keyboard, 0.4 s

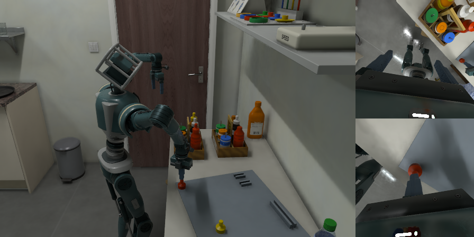R 13 907 1251, 1 100 -1, 89 -1 -46, 0. L -138 575 1754, 0 100 0, 49 0 -87, 110. Base. Camera 982, 0 41 91, 100 1 0

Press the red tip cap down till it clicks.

R> a1 f12
